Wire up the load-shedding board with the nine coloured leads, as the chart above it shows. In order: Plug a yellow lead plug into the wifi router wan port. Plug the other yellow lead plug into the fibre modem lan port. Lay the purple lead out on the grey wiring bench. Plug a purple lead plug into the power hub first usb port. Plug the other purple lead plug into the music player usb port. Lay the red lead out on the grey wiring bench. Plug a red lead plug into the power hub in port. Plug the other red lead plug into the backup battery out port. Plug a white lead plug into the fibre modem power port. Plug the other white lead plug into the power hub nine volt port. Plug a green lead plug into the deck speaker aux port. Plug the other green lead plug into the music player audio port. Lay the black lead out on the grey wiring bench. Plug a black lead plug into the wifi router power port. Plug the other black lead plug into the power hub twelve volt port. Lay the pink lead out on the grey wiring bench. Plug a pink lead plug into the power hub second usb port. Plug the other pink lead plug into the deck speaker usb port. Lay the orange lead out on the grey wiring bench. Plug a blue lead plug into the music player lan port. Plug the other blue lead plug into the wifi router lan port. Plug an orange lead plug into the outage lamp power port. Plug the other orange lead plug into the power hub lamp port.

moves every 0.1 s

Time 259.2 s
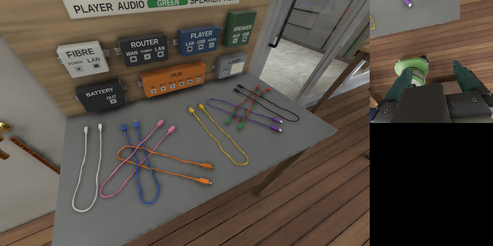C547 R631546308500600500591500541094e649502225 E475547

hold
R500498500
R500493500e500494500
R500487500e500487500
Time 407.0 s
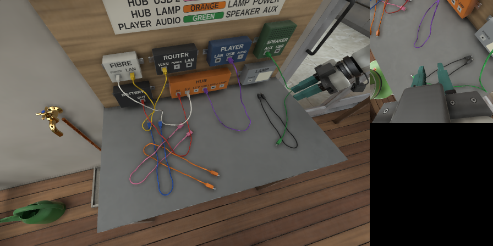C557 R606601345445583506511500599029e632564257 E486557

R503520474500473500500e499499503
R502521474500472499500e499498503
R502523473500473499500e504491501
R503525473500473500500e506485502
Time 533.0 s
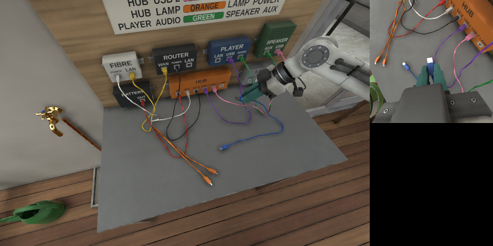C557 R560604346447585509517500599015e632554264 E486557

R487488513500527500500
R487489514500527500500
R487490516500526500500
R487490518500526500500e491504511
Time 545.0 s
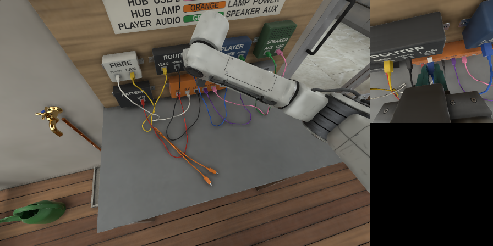C557 R511593374486583554597500524015e587565295 E486557

hold
hold
R500499502
R499499505
R498499507
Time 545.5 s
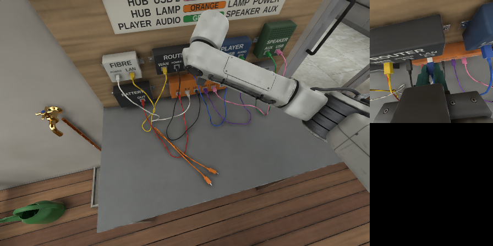C557 R511593375486583554597500524015e587565295 E486557

R498500508
R498500507
R498499508500500500500
R497499509
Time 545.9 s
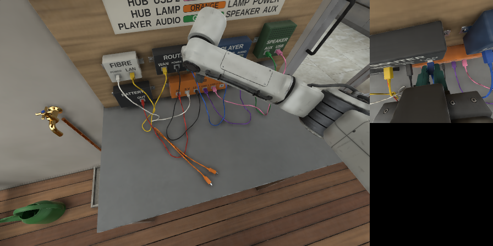C557 R510593378487583554597500524015e585563297 E486557

R497499509
R497500511
R497500510
hold
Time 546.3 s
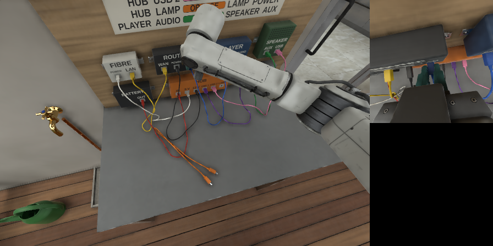C557 R510593380487585552597500524015e583562298 E486557

R498500510
hold
hold
R499500504
R500500500
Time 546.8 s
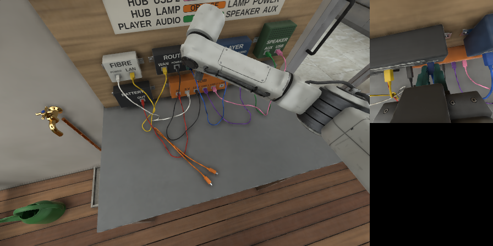C557 R510593379487584553597500524015e583562298 E486557

R500500499
hold
hold
R500499500500500500515
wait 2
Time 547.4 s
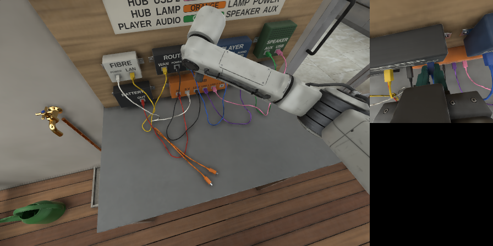C557 R510593379487583553597500524015e584563297 E486557

hold
hold
R500500499
Re502498500
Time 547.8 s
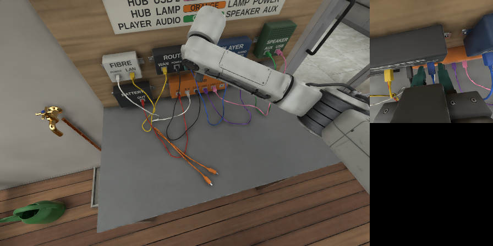C557 R510592379487583554597500524030e584563297 E486557

hold
hold
hold
hold
R503488489
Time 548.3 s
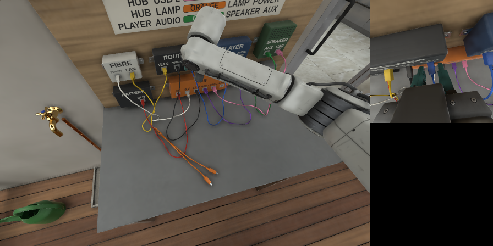C557 R510593379487583554597500524030e584563297 E486557

R506477477500499500500
R509474466500495500500e524498492
R510480460500489500500e530500488
R511489460500482500500e534503483
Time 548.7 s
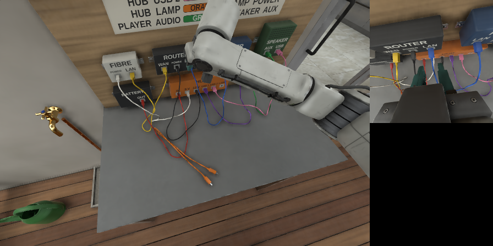C557 R513583366482583553595500531030e593562294 E486557

R509497463500476500500
R508503467499472500500
R507506470499471500500
R506508472499472500500
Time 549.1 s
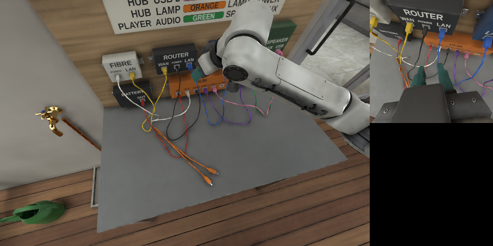C557 R516584352464583543577500564030e606565285 E486557

R504508473500472500500e522498484
R504509475500472500500e520495487
R505509476499472500500
R504509477499472500500
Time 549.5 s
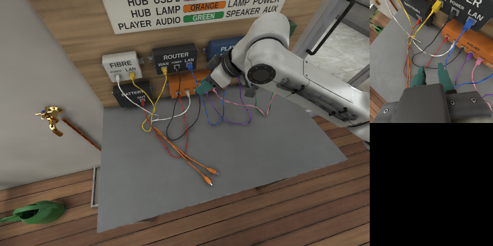C557 R518588341451583525545500589030e614564279 E486557

R503508477500472500500
R503509478500473500500
R503509479500472500500
R504510479500472499500
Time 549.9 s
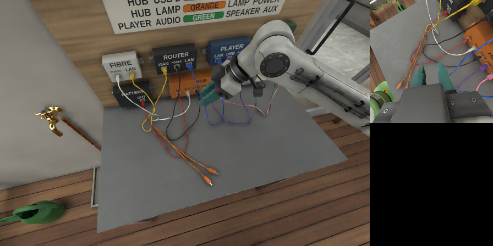C557 R519592332445583504506500600030e617562277 E486557

R504509479500472499500e499492505
R503509479499472500500e498492506
R502510480499473500500
R502510480500473500500
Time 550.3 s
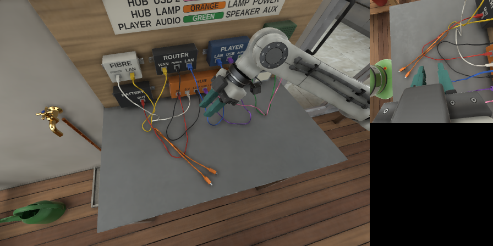C557 R521596323448583482467500594030e616560279 E486557

R502510480500472500500
R503510480500472500500
R503510480500472499500e490495511
R503510480500472499500e489494512
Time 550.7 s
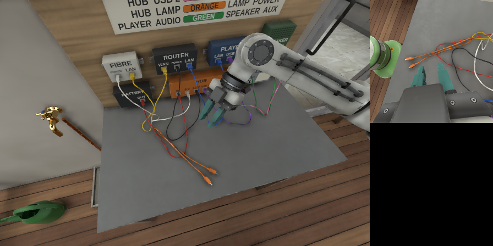C557 R522600315459583463432500574030e612559283 E486557

R502510480500472500500e488496511
R502511480500473500500
R503511479500473500500
R503512479500472500500
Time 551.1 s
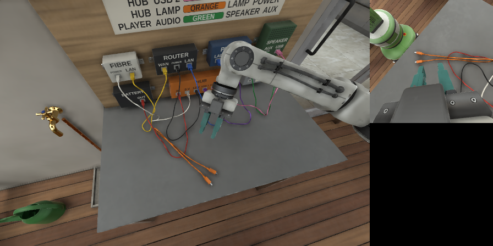C557 R522605308475583451411500545030e607559288 E486557

R502512479500472500500e487497510
R502513479500473500500e487487514
R503513479501473499500e487485514
R503514479501473499500e485488513
